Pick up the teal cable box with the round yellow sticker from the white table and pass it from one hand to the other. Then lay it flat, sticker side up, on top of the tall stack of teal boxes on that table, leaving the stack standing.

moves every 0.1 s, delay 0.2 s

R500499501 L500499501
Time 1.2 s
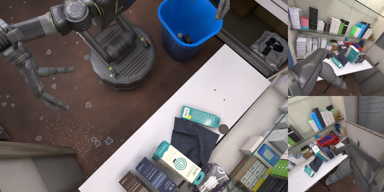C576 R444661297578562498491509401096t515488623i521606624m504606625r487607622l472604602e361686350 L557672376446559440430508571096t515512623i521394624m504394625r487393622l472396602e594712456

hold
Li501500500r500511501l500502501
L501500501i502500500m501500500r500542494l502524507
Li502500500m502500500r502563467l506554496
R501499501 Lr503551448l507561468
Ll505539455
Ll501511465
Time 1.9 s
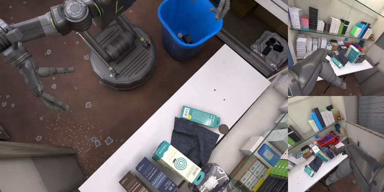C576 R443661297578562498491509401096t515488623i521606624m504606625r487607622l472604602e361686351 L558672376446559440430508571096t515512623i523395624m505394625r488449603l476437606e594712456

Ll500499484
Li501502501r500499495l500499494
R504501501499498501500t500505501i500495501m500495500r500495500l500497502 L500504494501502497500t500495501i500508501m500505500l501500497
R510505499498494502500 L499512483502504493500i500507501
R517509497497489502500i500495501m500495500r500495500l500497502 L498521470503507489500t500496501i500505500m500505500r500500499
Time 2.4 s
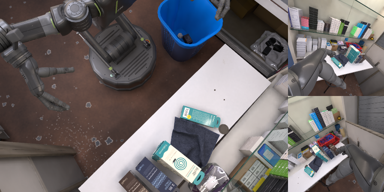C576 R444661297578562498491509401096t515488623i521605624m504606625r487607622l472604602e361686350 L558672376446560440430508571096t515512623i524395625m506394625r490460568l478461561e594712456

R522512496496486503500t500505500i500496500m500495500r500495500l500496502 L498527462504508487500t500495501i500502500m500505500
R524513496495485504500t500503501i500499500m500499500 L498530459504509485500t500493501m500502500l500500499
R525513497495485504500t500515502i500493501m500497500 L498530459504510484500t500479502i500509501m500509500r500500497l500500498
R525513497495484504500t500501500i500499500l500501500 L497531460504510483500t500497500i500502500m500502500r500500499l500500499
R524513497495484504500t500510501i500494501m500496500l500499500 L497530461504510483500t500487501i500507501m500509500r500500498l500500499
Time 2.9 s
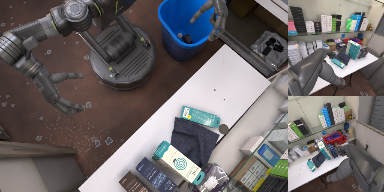C576 R453667295574567510512502401088t515496625i521598625m504599625r488598622l472598605e363688345 L556685359453574451443517581085t515502625i523404626m506401625r490460566l479461560e593714447

R524513498495484504500t501519500i500490501m500494500 L497530462504509483500t500510498i500495499m501497500r500500501l500500501
R524513498496484503500t500495499i500502499m500499500 L497529463504509483500
R524513498496484504500m500502500 L496530464504510483500m500495500
R524513498495484504500 L496529465504510484500
R524512498495484504500t500494499 L497530466504510484500t500501500
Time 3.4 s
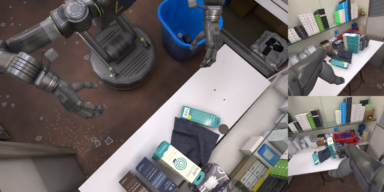C576 R465675294564573525540497408071t515507626i521592626m504594625r488598622l473594607e368688336 L555701339470589465465524591082t515501625i523404625m507404625r490460565l479461559e589715434

R523512498495485503500 L497529467504509483500
R523512498495485503500 L496529468504509483500
R523513498495484504500 L496529469504510483500
R524512498495484504500 L496529470504510484500
R525513498495484504500 L496530471504510484500
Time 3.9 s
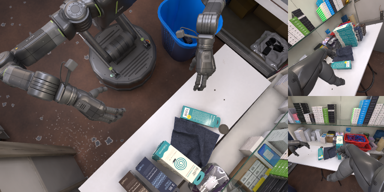C576 R476682292550579535564493423085t515497624i521597625m504597625r488598622l473594607e377689325 L554717322492597476489523597085t515503624i523404625m506403625r490460566l479461559e584715422

R525513499495484504500 L496530472504510484500
R524513499495484504500 L496530473504510483500
R524512499495484503500 L496530474504510483500
R525513499495485503500 L496530475504509483500
R523512499495486504500 L497528478504509485500
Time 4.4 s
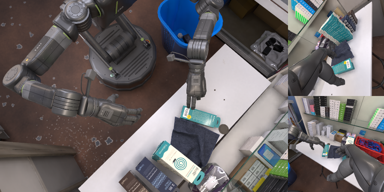C576 R488690290533585540584493445085t515497624i521597625m504597625r488598622l473594607e390692314 L553734307517597483512515598085t515503624i523404625m506403625r490460566l479461559e576713410

R521511499496488503500e527501487 L497525481503508486500
R517508500497490502500 L498521485503507488500e487494486
R514506501497491502500 L497517489502506490500e491489488
R509504501 L499510494501504494500e495490493
R505501501499498501500
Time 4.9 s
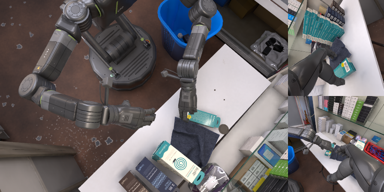C576 R498696289520589540594495466085t515497624i521597625m504597625r488598622l473594607e404694306 L552747296538591486529503596085t515503624i523404625m506403625r490460566l479461559e567712401

hold
hold
hold
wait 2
R499497502 L500498502
L500497503
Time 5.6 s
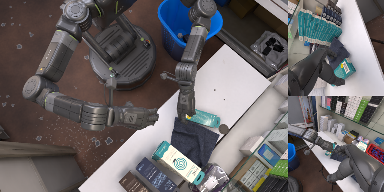C576 R500697289517590540595496469085t515497624i521597625m504597625r488598622l473594607e408694305 L552749295541590485531502595085t515503624i523404625m506403625r490460566l479461559e566710399

R500497502
hold
L499499501
hold
L500501501t500496500i500504500m500503500
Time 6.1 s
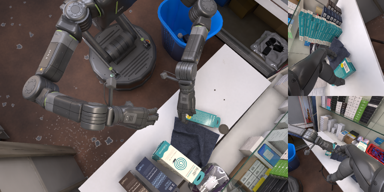C576 R500697289517590540595496469085t515497624i521597625m504597625r488598622l473594607e408694305 L552749295541590485531502595085t515503624i523404625m506403625r490460566l479461559e566709399

L505508500t500494500i500506500m500505500e499498499
L509516499i500506500e500496499
R500499502 L510521498t500495500i500506500m500505500e499497498
L507523499t500495500i500506500m500505500e498500498
L504518500t500495500i500506500m500505500e497503498
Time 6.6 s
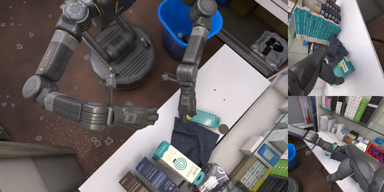C576 R500697289517590540595496469085t515497624i521597625m504597625r488598622l473594607e408694305 L554753295541590485531502595074t515497624i523410625m506408625r490460566l479461559e566709399

L502513501t500495500i500506500m500505500e497505498
Lt500495500i500506500m500505500
L500502501t500495500i500505500m500505500
Lt500501500i501500500m500505500
Lt500501500i500499500m500505500
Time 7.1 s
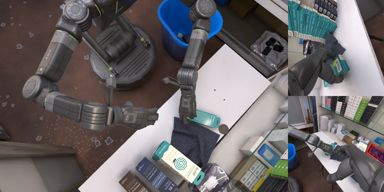C576 R500697289517590540595496469085t515497624i521597625m504597625r488598622l473594607e407694305 L556761294541590485531502595060t515491624i523417625m506416625r490460566l479461559e566710399

Lt500497500i500501500m500501500
Lt500491500i500504500m500502499r500500499l500500499
Lt501487500i500506500m500504499r500500497l501500497
Lt501486499i499506500m500506499
Li499506500r500500497l501499497
Li499507500r500500497l501500497
Lt501487499m500506499
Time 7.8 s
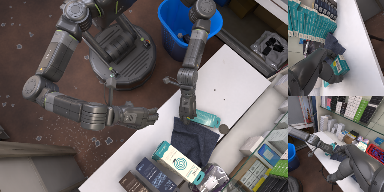C576 R500697289517590540595496469085t515497624i521597625m504597625r488598622l473594607e407694305 L556761294541590485531502595057t515490624i524418625m506418625r490460563l479461557e566710399

Lr500500497l500500498
hold
Lr500499497l500499498
hold
R504499500500499500500 L500492502500501500500
R511500497500498500500 L500480503500503500500r499499499l500499499
R519501495499496500500 L499468506500507500500
R525502494499496500500 L497461511499513499500
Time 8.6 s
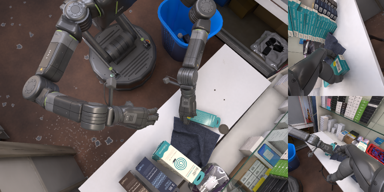C576 R500697289517590540595496469085t515497624i521597625m504597625r488598622l473594607e408694304 L556761294541590485532502595057t515490624i524418626m506418625r491459558l479460552e566710399

R529502493500495500500 L497461514499518499500r500499499l500499499
R531503493500494499500 L497466515499520499500
R533504494500494499500 L497472515499520500500
R533505495499494500500 L496476515499520500500
R533505496499494500500 L496479515499520499500
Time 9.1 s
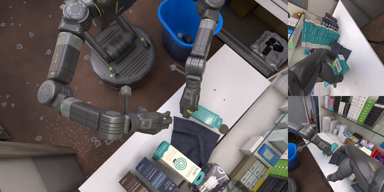C576 R513698285514590541597495477085t515497624i521597625m504597625r488598622l473594607e423694301 L555744298537589474553502585057t515490624i524418626m506418625r490458556l478458551e574703405

R533506498499494500500e536495500 L496481515500521499500
R534506501500494500500 L497482515500521499500
R534506504500494500500 L497483514499521500500
R533508506499494500500 L497484514499521500500
R531508508499494499500 L498485514499520499500e502498502
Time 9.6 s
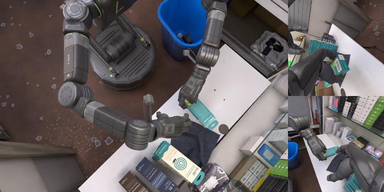C576 R530702282509590543599495488085t515497624i521597625m504597625r488598622l473594607e441693300 L553733305527588462580502560057t515490624i524418626m506418625r490458556l478458551e579701410

R527507509499494499500 L497485515499520499500e501496500
R523507511500495500500 L497486515499521499500
R520506511500496500500 L497487513499520499500
R517506511500496500500 L497489512500517499500
R513505510 L498491510500513500500
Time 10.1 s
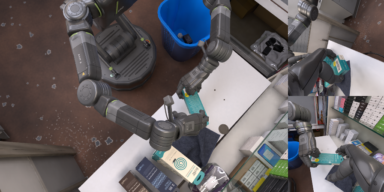C576 R545706285505590543600495499085t515497624i521597625m504597625r488598622l473594607e458692302 L551726311512587453596502528057t515490624i524418626m506418625r490458556l478458551e580700412

R510504510499498500500 L498492508500511500500
R506502507 L499495506499507500500
R503500504
hold
L500498501
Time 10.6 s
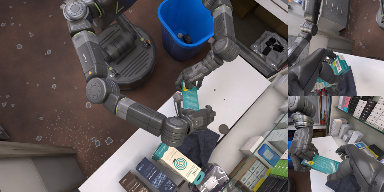C576 R551709289503590543600495504085t515497624i521597625m504597625r488598622l473594607e464693304 L549722315501587451600502505057t515490624i524418626m506418625r490458556l478458551e579700411

hold
R500500503t500503500i500495500m500497500r500497500l500496502
R500507508499500499500t500505500i500493500m500495500r500495500l500494502
R499515512498500499500m500495500
R498521512498501499500t500504500i500493500m500495500r500495500l500495500
R499522510t500504500i500493500m500495500r500495500l500496500
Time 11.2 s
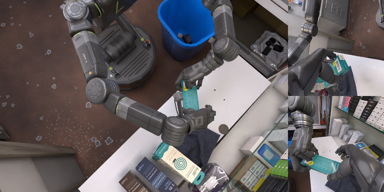C576 R552711290503591542600495504079t515500625i521593625m504594625r488595622l473590609e463694304 L549722315501587450600502505057t515490624i524418626m506418625r490458556l478458551e579700411

R500520507t500504500i500494500m500495500r500495500l500496500e493510499
R500514505499500500500t500504500i500494500m500495500r500495500l500495500
R500506503t500504500i500494500m500495500r500495500
Rt500504500i500494500m500495500r500495500l500496500
Rt500499500i500499500m500495500r500495500l500501500
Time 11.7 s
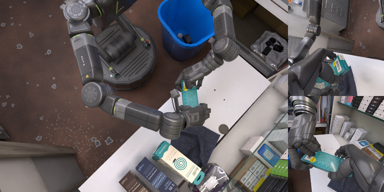C576 R551721294504591540600494503064t515506624i521583625m504587625r488588622l473583609e458700303 L549722315501587450600502505057t515490624i524418626m506418625r490458556l478458551e579700411

Rm500495500r500495500l500501500
Ri500501500m500495500r500495500
Rm500495500r500495500
Rt500505500i500498500m500500499r500495500
Rt500511500i500495500m500500499r500499500
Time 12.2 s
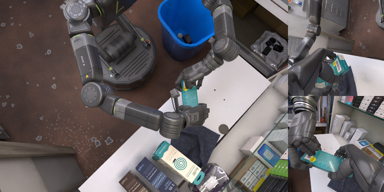C576 R551722294504592540600494503060t515505624i521581625m504580625r488580622l473581609e457701303 L549722315501587450600502505057t515490624i524418626m506418625r490458556l478458551e579700411

Rt500515500i500494500m500499500r500499500
Rt500513500
Ri500494500m500496500
Ri500493499m500495499
Rt500512499
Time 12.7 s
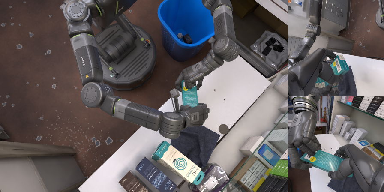C576 R551722294504592540600494503057t515507625i521579625m504579625r488579622l473581609e457701303 L549722315501587450600502505057t515490624i524419626m506418625r490458556l478458551e579700411

Rm500496499
Lt502488499r500499499
Lt501494500i500503500m500503500
Lt500501500i500499500m500499500r500501500
Lr500501501
Lt500502500i500498500m500498500
Lt500502500i500498500m500498500
Lt500503500i500497500m500497500
Lt500508500i500491500m500491500r500501504l500501501
Lt500508500i500490500m500491500l501502505
Ll500501504
Lr500501505l500501503
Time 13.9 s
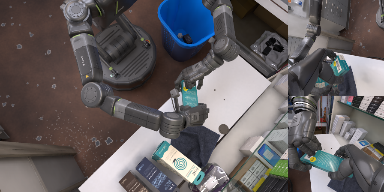C576 R551722294504592540600494503057t515507624i521579625m504579625r488579622l473581609e457701303 L549722315501587450600502505072t515497624i524410626m506410626r490459558l478459551e579700411

L500496512l501502503
L499490528r500500504l501502503
R499496498500503500500 L501484544r500500502e522498534
R499491493500507500500 L504482553r500500502l500500502
R497486489500512499500 L509483557
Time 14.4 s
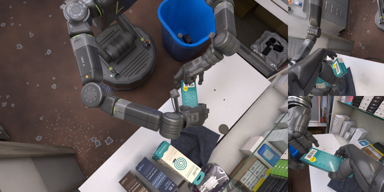C576 R551722294504591540600494503057t515507624i521579625m504579625r488579622l473581609e457701303 L549720322501587450600501505081t515501624i524406626m506406626r490460565l479462558e582700415

R495482488501517499500 L514485557
R493481488501519499500 L517488552l500499501
R492481489500520499500 L517490545501500500500e511498539
R492483490500520500500 L515492537
R491483491500521500500 L512493529
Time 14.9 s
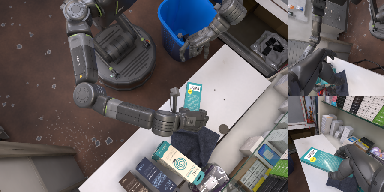C576 R550715288516591538597493477057t515507624i521579625m504579625r488579622l473581609e451699301 L556713349501587450600501505081t515501624i524406626m506406626r490460566l479461559e593701438

R491484492501521499500 L508496519
R491485493501520499500 L503498509
R491486492501520499500t501513500i499494500
R490486492500520500500
R490486492500521500500
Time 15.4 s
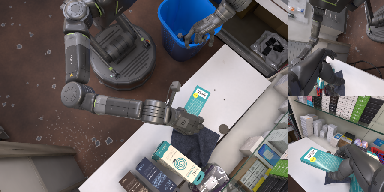C576 R546707283529591531583493444057t515507624i521579625m504579625r488579622l473581609e441695300 L560711359501587450600501505081t515501624i524406626m506406626r490460566l479461560e596700449

R491486493500521500500
R491487493501520499500e494489500
R491488492501520499500
R491488491500521499500
R491489491500521500500
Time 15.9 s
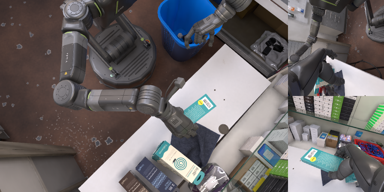C576 R541701278539590519557493418057t516507625i520579626m504579625r487579622l473581609e436691299 L560711359501587451600501505081t515501624i524406626m506406626r490460566l479461560e596700449

R491490491501520500500
R491491490501520500500
R491492489500520499500
R491493488500520499500
R491493486500520500500t499512499m500497500
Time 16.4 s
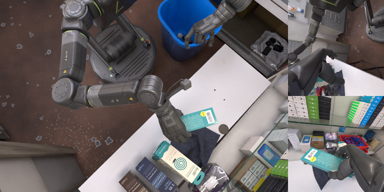C576 R537696272544590505524493403057t516507625i520579626m504579625r487579622l473581609e437687300 L560711359501587451600501505081t515501624i524406626m506406626r490460566l479461560e596700449

R491494485500521500500
R492496485500521500500e511491502
R492497485501521499500
R491497483501520499500
R491499482500520500500
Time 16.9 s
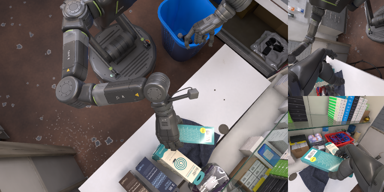C576 R533694263543589489488494401057t516507624i520579626m504579626r487579622l473581609e441684300 L560711359501587451600501505081t515501624i524406626m506406626r490460566l479461560e596700449

R491500481500520500500
R492502481500521500500
R491504482500520500500
R492505483500518500500
R493506486500514499500
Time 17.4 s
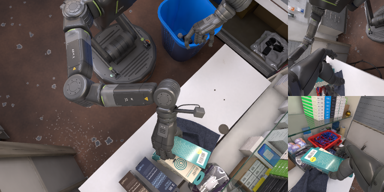C576 R528695253537589475453495412057t516507624i520579626m504579626r487579622l473581609e448682301 L560711359501587451600501505081t515501624i524406626m506406626r490460566l479461560e595700449

R494508489500511499500
R496506493500507500500
R498502498500504500500
hold
hold
